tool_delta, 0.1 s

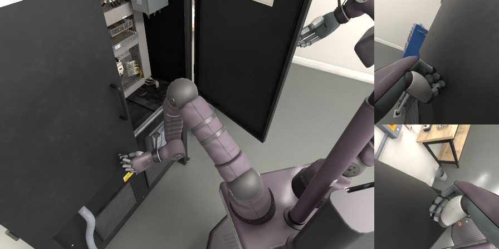R 410 421 893, -88 45 -17, 17 61 78, 0, tips 15 37 139, 22 46 141, 4 44 140, -12 46 136, -28 49 121. L -303 867 660, -83 35 43, 49 11 86, 0, tips 15 -45 132, 25 -47 144, 4 -42 139, -12 -46 136, -28 -49 121. Camera 1739, -1 71 71, 100 1 0

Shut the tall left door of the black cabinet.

R499500499t501503499i499497499m500499500r500500500l500500500 L505500512499500500500t495510503i499500499m500497501
